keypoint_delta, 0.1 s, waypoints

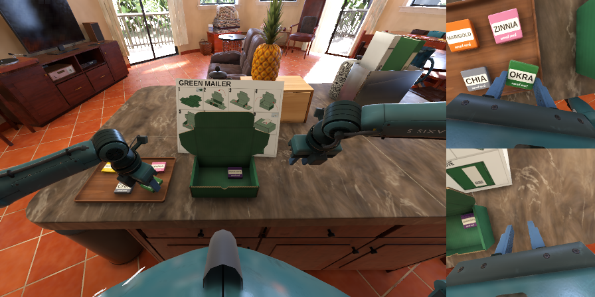R 234 381 351, 0 94 34, 100 0 1, 30. L -245 463 319, 7 98 16, 92 0 -40, 54. Base. Head 0 43. Camera 510, 0 68 73, 100 0 0

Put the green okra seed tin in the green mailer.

R500501500500499500500499500 L535445508497501501505501497 B500500500 E501500
